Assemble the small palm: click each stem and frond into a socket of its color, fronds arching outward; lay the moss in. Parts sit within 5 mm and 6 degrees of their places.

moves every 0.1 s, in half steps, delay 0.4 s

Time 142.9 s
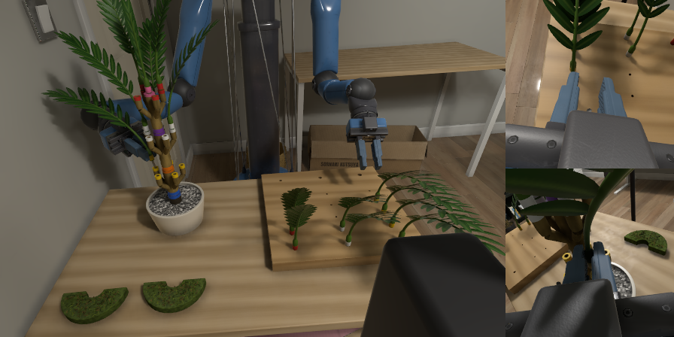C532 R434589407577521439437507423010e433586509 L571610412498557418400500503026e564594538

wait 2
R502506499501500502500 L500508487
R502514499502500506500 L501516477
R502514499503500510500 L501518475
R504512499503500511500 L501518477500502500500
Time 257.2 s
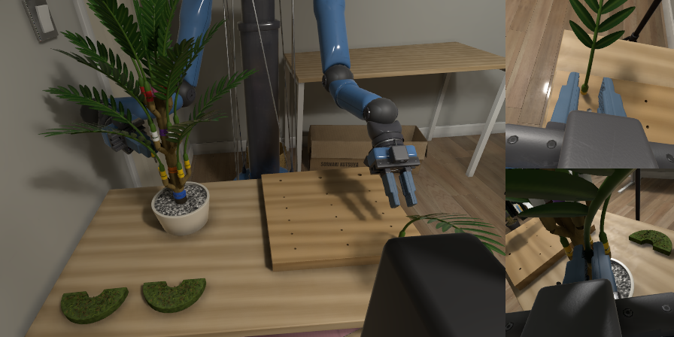C532 R436588409578521441439507421010e433586509 L576612377504558419400501496026e567581505

hold
R500502500 L500508487
R499504498 L501516477
R499506498501500502500 L501516475
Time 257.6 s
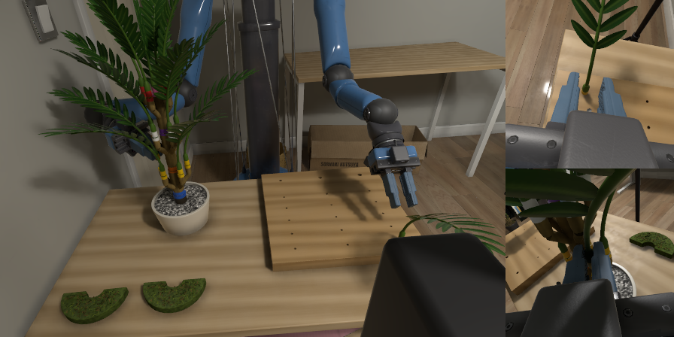C532 R438588407578521441438507422010e434587509 L576612377504558419400501496026e567581505

R500510500502500506500 L501516477
R502510501501500510500 L502516479
R504512501502500514500 L500512481
R504518499505500515500 L500510485
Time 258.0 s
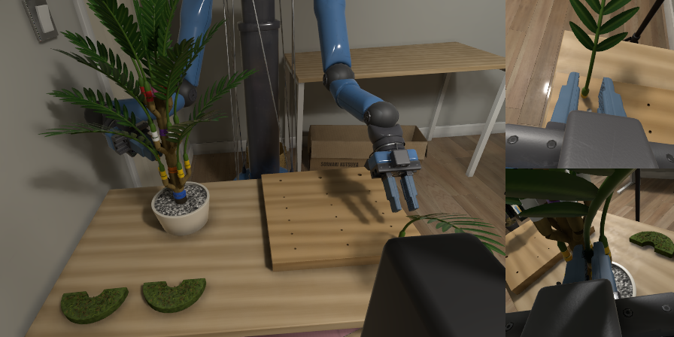C532 R438589407578521441438507422010e434587509 L576614375504558419400501496026e567579502

R502514499504500513500 L500508487
R502518499503500510500 L500506494
R502524499502500508500
R501528502
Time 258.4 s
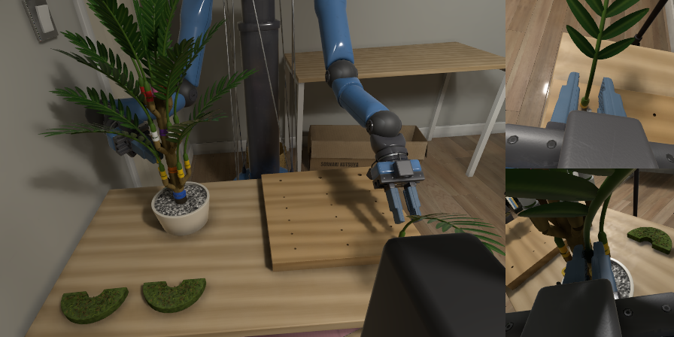C532 R438591407576527441438504422010e435587509 L577617370504558419400501496026e568575497

R500538500
R500544500
R500550500
R500552500
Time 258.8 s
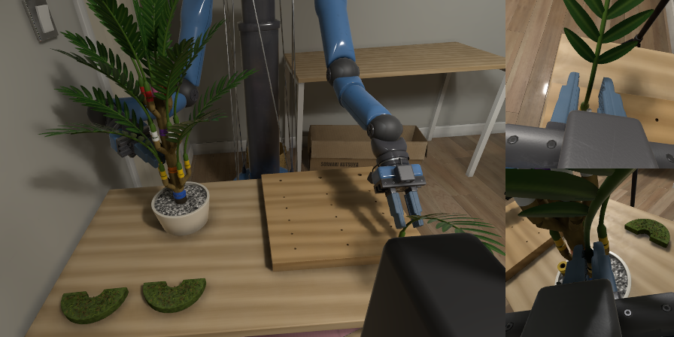C532 R439594406574534442438500421010e435587509 L577618368504558419400501496026e568573495

R500550500
R500538500
R500524500
R500508500
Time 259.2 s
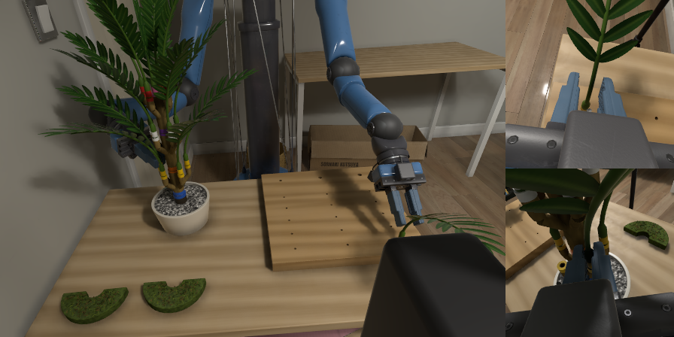C532 R439594407574531441438499422010e435586509 L577618369504558418400501496026e568573495

R500498500506500505500
R500496500
R498498501
hold
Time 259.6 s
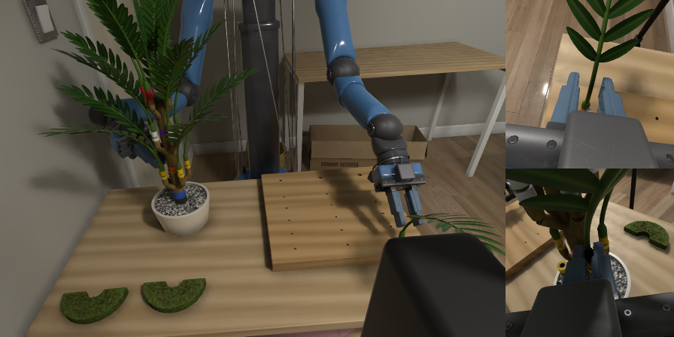C532 R439594407574532441438499422010e435587509 L577618368504558418400501496026e568573495

hold
hold
R500500500500500500500
hold
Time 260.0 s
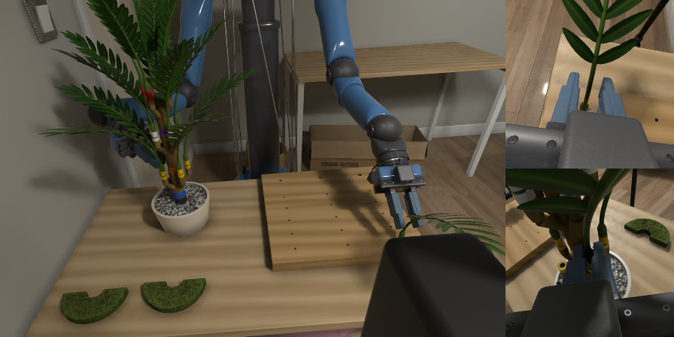C532 R439594406574533442438500421010e435587509 L577618368504558419400501496026e568573495

hold
hold
R500500500500500500512 L500500500500500500474
hold
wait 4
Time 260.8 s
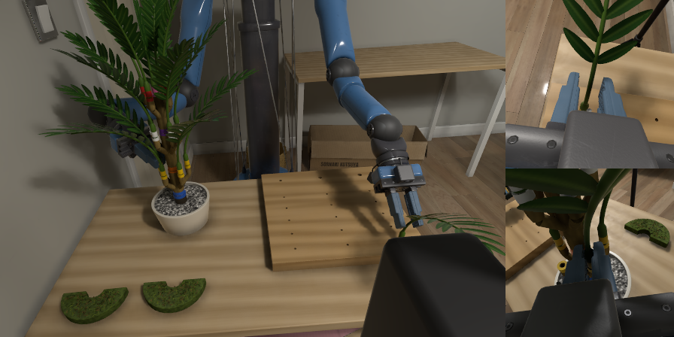C532 R439594406574533442438500421010e435587509 L577618368504558419400501496026e568573495

hold
hold
hold
L501496502496500501500
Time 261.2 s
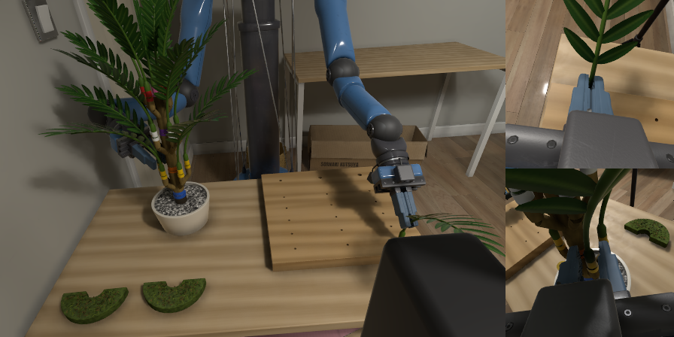C532 R439594406574533442438500421022e435587509 L577618368504558419400501496004e568573495

R499498502 L502492506492500500500
R487492512501500502500 L499476504
R472486525 L501460502
R475488535502500501500 L499456502
R491496540502498501500 L495460504500502500500
R523510547501494502500 L486470510500510500500
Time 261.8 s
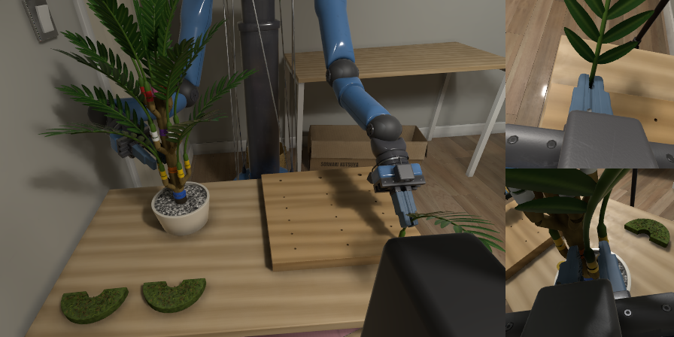C532 R439594406574533442438500421022e435587509 L577618368503556417400500496004e568574496

R553522557501492502500 L475482520500518500500
R575534554501490502500 L466492531500526500500
R588540542501490502500 L457496538502532499500
R594544528503488503500 L452500542504536501500
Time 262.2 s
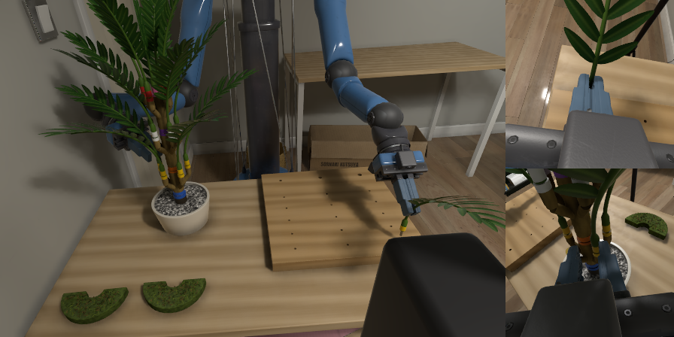C532 R435592413574535442438500421022e435588512 L576609369503555417400501497004e568576498

R597546516503488503500 L450502542504536501500
R595546511501490504500 L451504544502536499500
R591546510501490502500 L451504546502538499500
R576538510501490502500 L454502548504538499500
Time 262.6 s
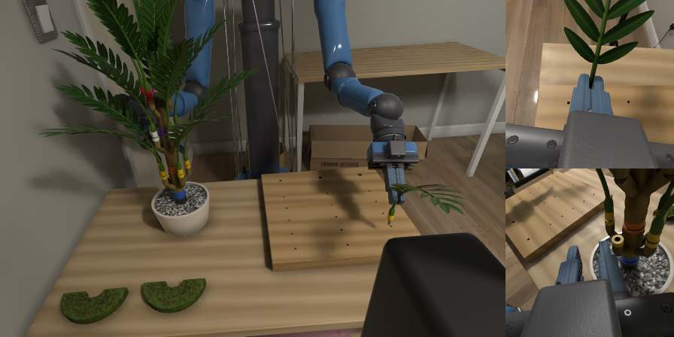C532 R450599424577537448444500417022e444593523 L569607375488556418401501515004e568579503

R557526508501494502500 L456502547504536499500
R533516505 L456504547504536499500
R511506501500498500500 L456504549504536499500
L456504549501536498500
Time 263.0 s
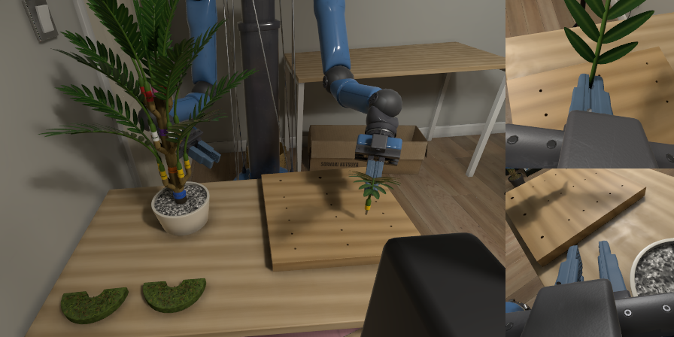C532 R471610427580540455451500413022e450595529 L558607385466558426409501542004e568583508

L454504549501536498500
L454502549504536499500
L454502549504536499500
L454502548501538498500
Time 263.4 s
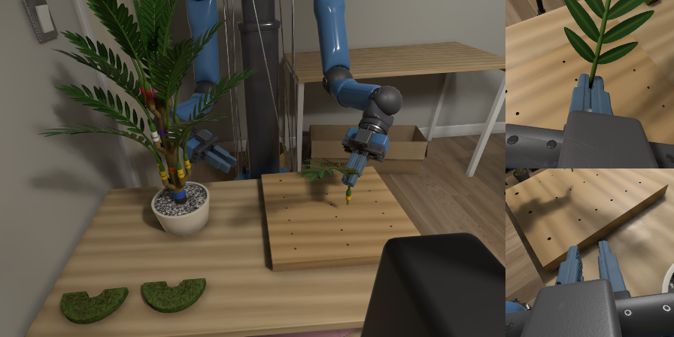C532 R479614428581540458454500411022e452595531 L548608396448560439424500565004e568584510

L451504546501538498500
L446502544502536499500
L442502543500536500500
L439502540500536500500
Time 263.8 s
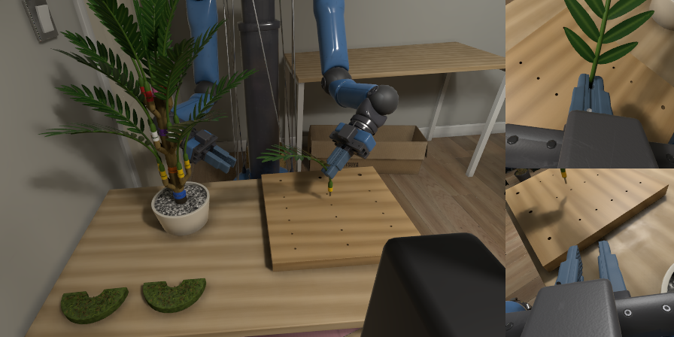C532 R479614428581540458454500411022e452595530 L538609407435562456445500583004e568585511

L433500535501536502500
L428498530501536504500
L423498528501536504500
L417498523499536504500
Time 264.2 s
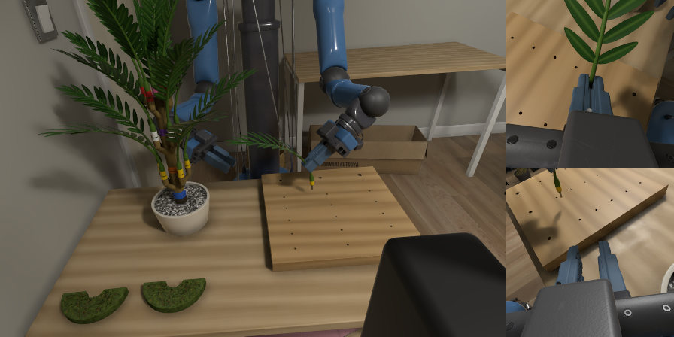C532 R479614428581540458454500411022e452595530 L526609417426563476470501595004e565584510

L412496519500536506500
L407492512500534506500
L405490504500532508500
L418490500502524506500
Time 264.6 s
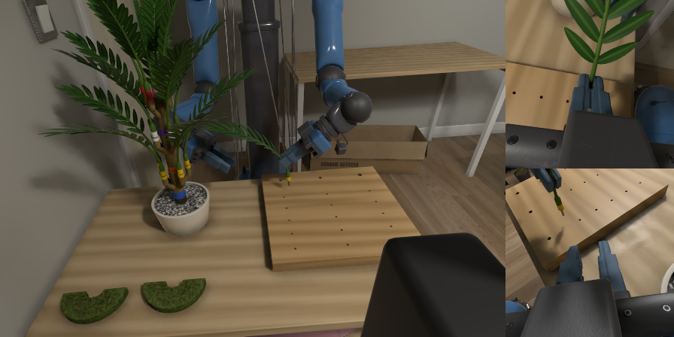C532 R479614428581540458454500411022e452595530 L511609424421561498498500600004e560581504

L439490498501516504500
L466494500501510504500
hold
hold
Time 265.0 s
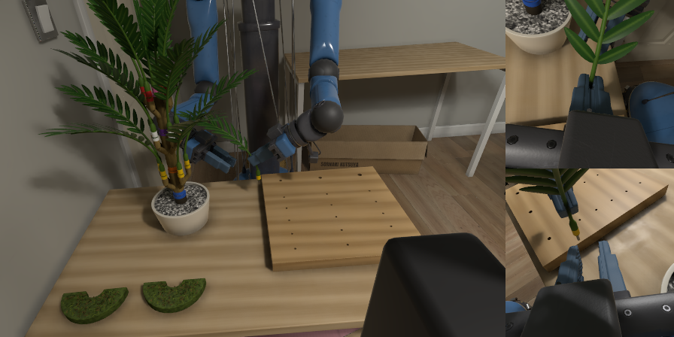C532 R479614428581540458454500411022e452595530 L490608427420557520524501597004e551571494

L502500499
hold
R504502499
R516508491
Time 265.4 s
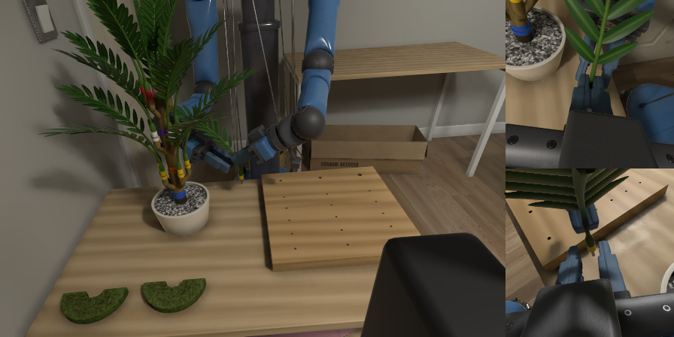C532 R479614428581540458454500411022e452595530 L481607426421555527533500595004e546564488

R527514486
R529514487
R526512488
R520510490
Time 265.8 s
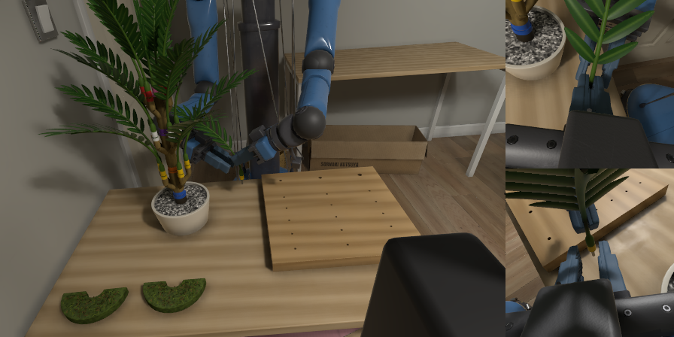C532 R480614428581540458454500411022e452595530 L482607426421555527532500595004e547564488

R513508494502502499500
R508502498
R502500501500500500500
hold
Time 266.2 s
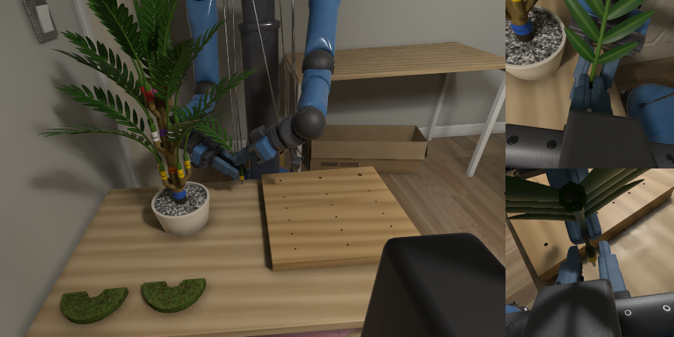C532 R485617425581540458454500411022e452595528 L482607426421555527532500595004e547564488

R498500501500500500478
hold
R500498500
hold
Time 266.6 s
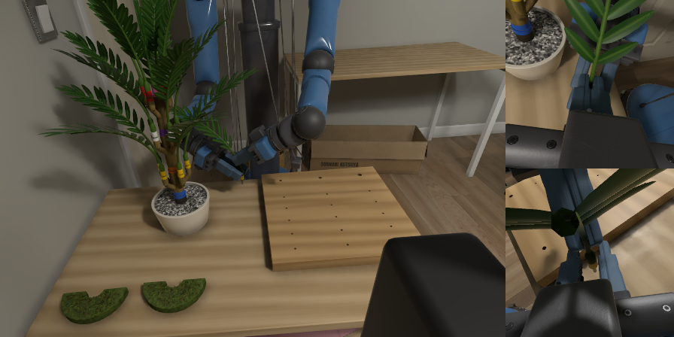C532 R487618424581541458454500411022e453595528 L482607426421555527532500595004e547564488

hold
hold
L500500500500500500514
hold
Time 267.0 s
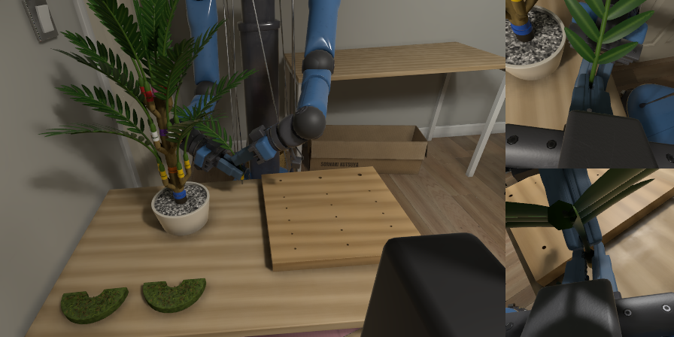C532 R487618424581541458453500411011e453595528 L482607426421555527532500595004e547564488

hold
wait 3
L506492498500500500540
L519480494500500500540
L533466490501500504540
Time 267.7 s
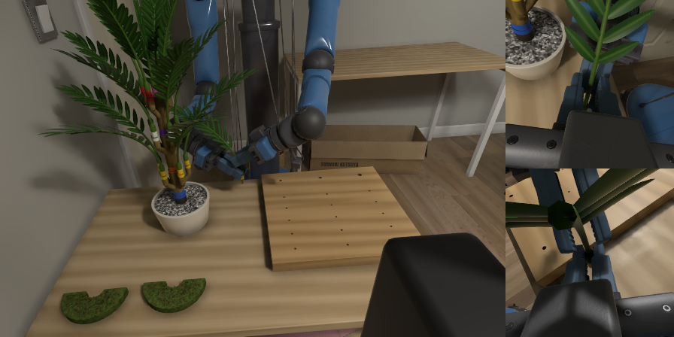C532 R487618424581541458454500411010e453595528 L482607426421555527532500595018e547564487

L534452490502500508529
L533438490503500510500
L529428491504500513500
L525426492505500515500
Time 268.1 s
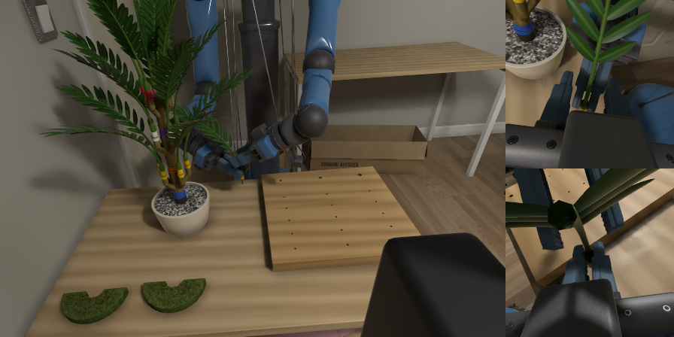C532 R487618424581540458454500411010e453595528 L484605426421555527532500595047e547564487

L521434494504500513500
L515452493503500510500
L508478498
hold
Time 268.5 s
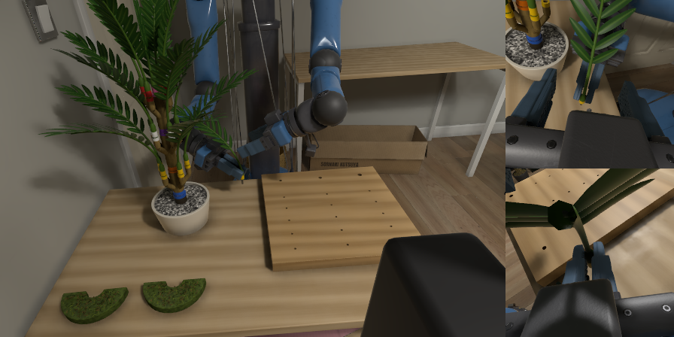C532 R487618424581541458454500411010e453595528 L491592423417548528532500595076e552564486

hold
R489490499500510500500 L514504506499492498500
R476480497499520498500 L533508511499480496484
R465472496498528499500 L550510518498472494500
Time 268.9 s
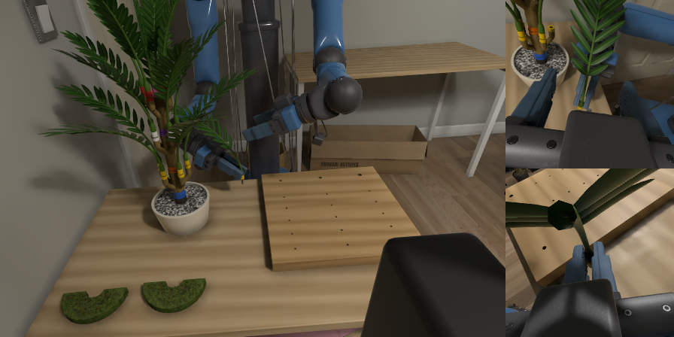C532 R487618424581541458453500411010e453595528 L494582422414542529532501595076e554562484

R458466494498534499500 L559510524500466492500
R456464493499538496500 L564512524500464492500
R454464493499538496500 L563514523500464492500
R452464494498538499500 L563514523501464489500
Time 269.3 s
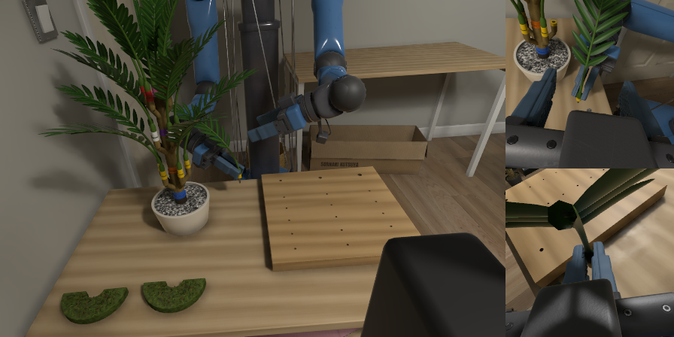C532 R485616424578540452447501415010e453595531 L498583423413543522525500597076e556568489

R452464494498538499500 L563514523501464489500
R454464493498538499500 L565514522501464491500
R452464494498538499500 L567514521501464491500
R453464496498538499500 L566514524503464491500
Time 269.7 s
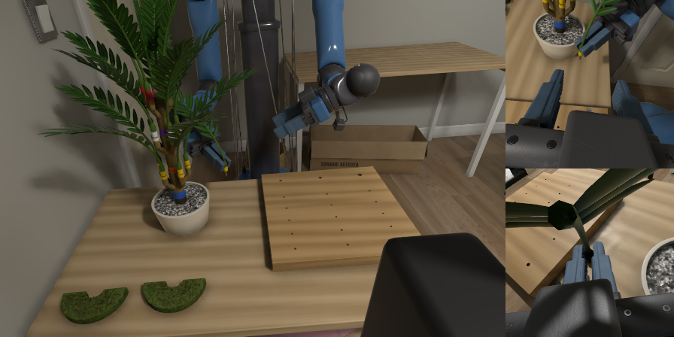C532 R475608422563538432426501432010e455596540 L511586428413549498498500600060e562581505

R451466496496538499500 L566514524504464493500
R451466498496538499500 L568514523504464493500
R452464500498536499500 L568514525505462490500
R453466498498536499500 L566514526506464492500
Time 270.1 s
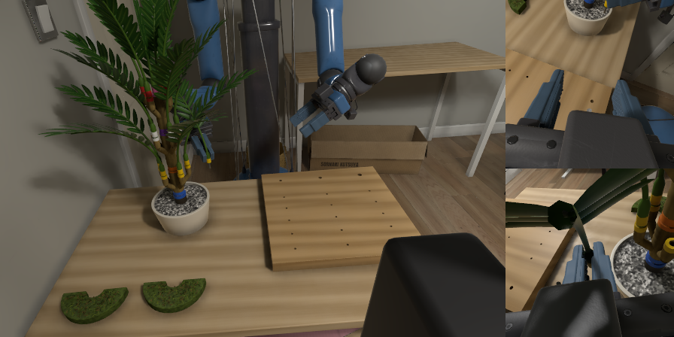C532 R464600421541536416410501456010e456596547 L526589433421556475470501595060e566589520

R454470493498534499500 L564512524506466494500
R465478488498526501500 L554510519505472494500
R478488482498518501500 L538508514503480495500
R487498472 L519506507501490498500
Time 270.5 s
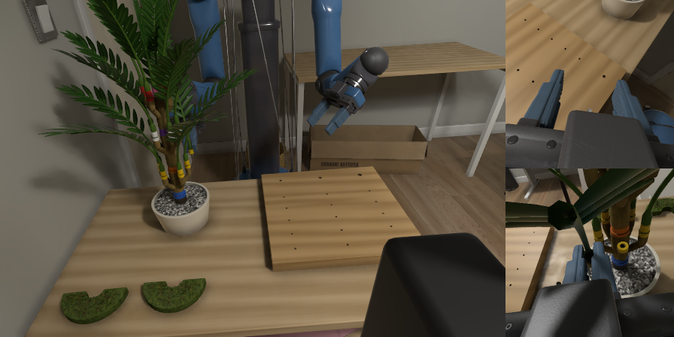C532 R454593421516534407401501483010e456596550 L541592438435562456444500583060e566593534

R496504468
R499504477
hold
hold
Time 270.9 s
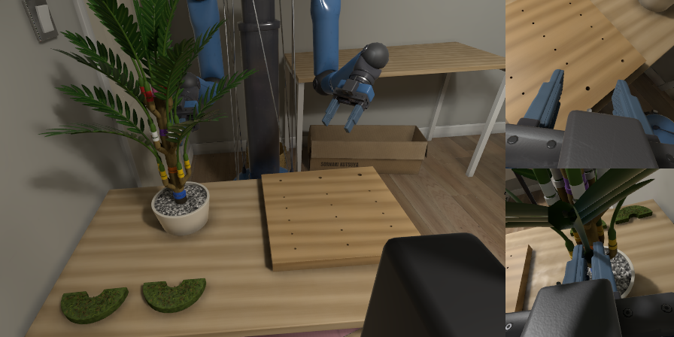C532 R446588418497532405400501503010e456596548 L553594443448565445428500569060e566595542

hold
hold
R499508498504500501500
R499518498506500500500
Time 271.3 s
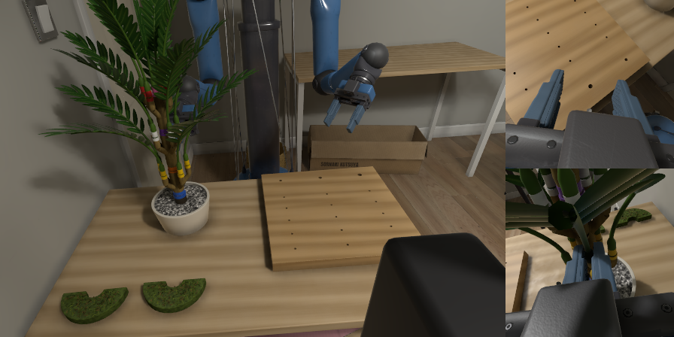C532 R445589413496532405400501504010e455596544 L554595443449566445427500568060e566595543

R499522498508500500500
R499522498511500501500
R499522498509500501500
R500526500506500500500
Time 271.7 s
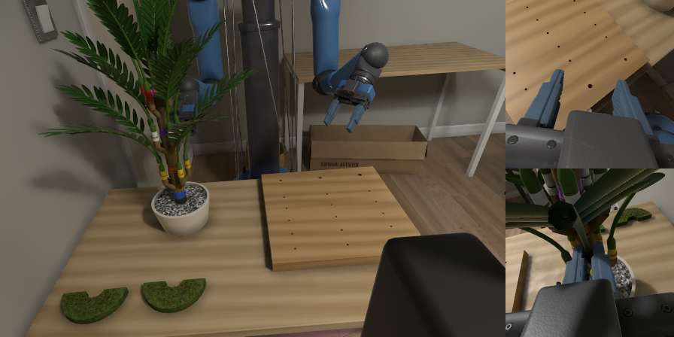C532 R445589413496533406400501504010e455596544 L553595443449566445427500569060e566595543

R500528500
R500538500
R500546500
R499552498 L498502494502500499500
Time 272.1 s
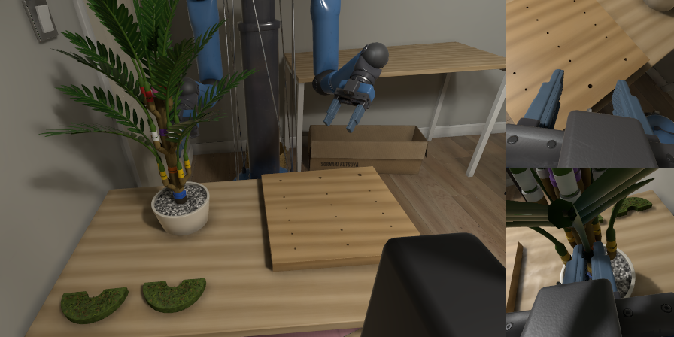C532 R445594413496539408400500504010e455596542 L554595443449566445427500569060e566595543

R500552500
R500550500
R500538500
R500524500
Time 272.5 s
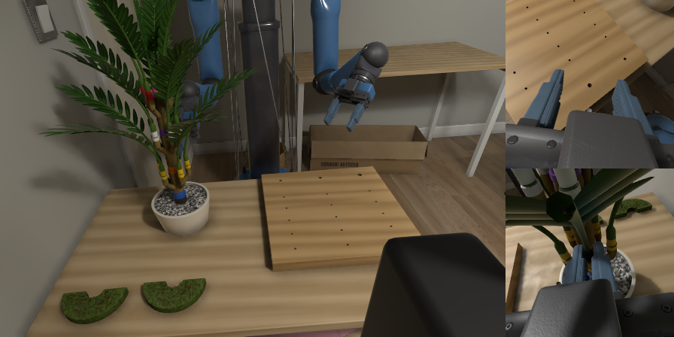C532 R445594413496536407400500504011e455596543 L554594444448565445427501569060e566595543

R500510500
R500498500
R500496500
R500498500
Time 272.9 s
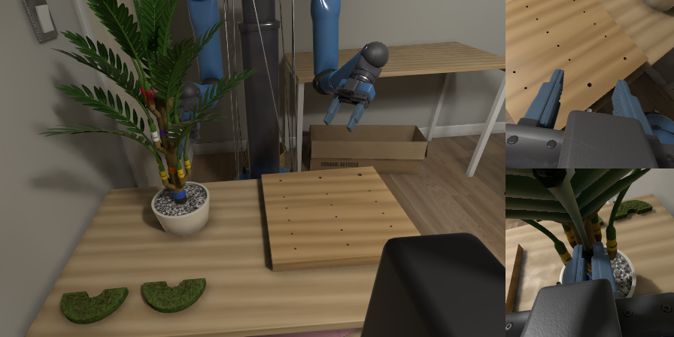C532 R445594413496536407400500504010e455596543 L554594444449566445427500569060e566595543

hold
hold
hold
R500500500500500500500
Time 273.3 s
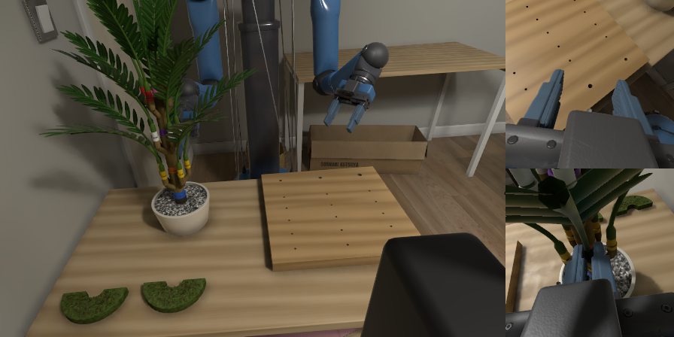C532 R445594413496539408400500504010e455596542 L553595443449566445427500569060e566595542

hold
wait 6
R500500500500500500512
hold
hold
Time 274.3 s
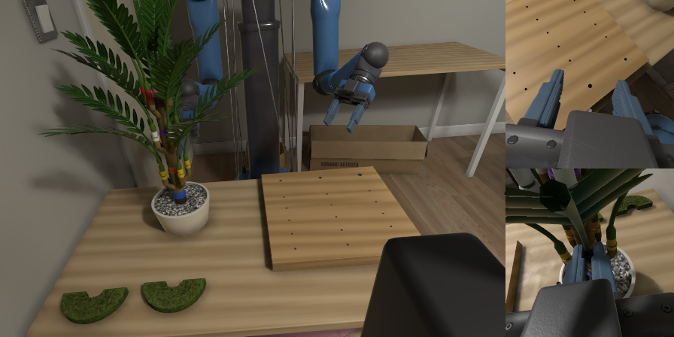C532 R445594413496539408400500504010e455596542 L554595443449566445427500569060e566595542

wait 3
R499498504 L504498501500498500500
R500490521502500501500 L525488499500492500500
R503484537504500501538 L548476498502484499500
R507488542 L569464500501478498500
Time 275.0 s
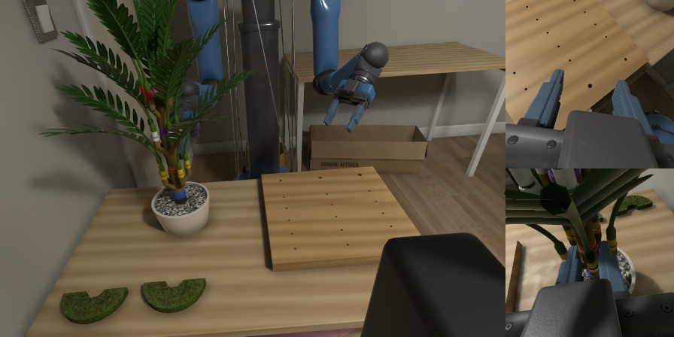C532 R445594413496539408400500504022e455596542 L554595443449566445427500569060e566595542

R513502542504498499500 L585456499501474498500
R527526546512496498500 L592454499502472499500
R539546551519496500500 L591456497504472499500
R545560553523494499500 L589456498503472497500
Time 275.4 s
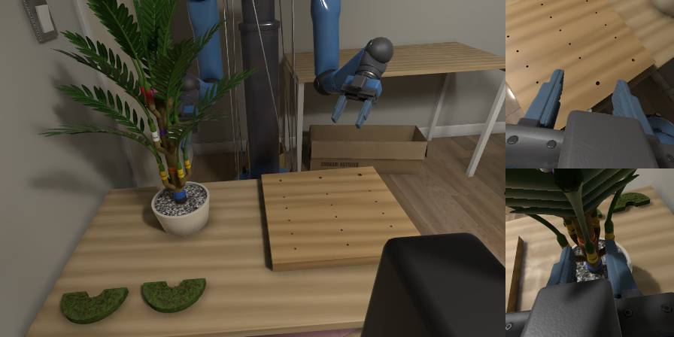C532 R446592418496541409400500504044e455596545 L561591443454567442422500562060e567595541

R549564556523494499500 L584458500501474498500
R550566560523494501500 L567468500502480499500
R550566560525494501500 L546476501502486499500
R547562557523494499500 L523488499
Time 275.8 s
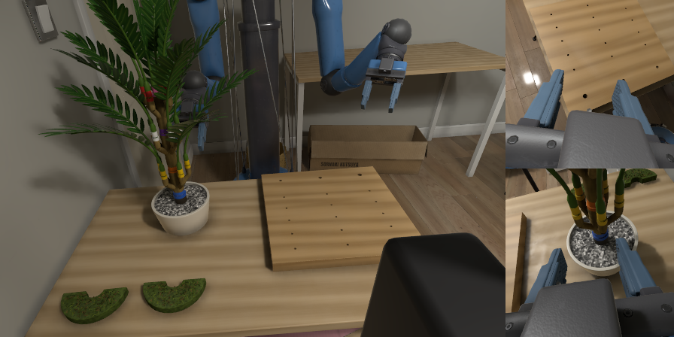C532 R452599429499550414400500501060e456595554 L581581442468568434410500544060e572593536

R544558554521494500500
R534546542517494501500
R526532530513496500500 L498500501500498500500
R513516515 L500500500
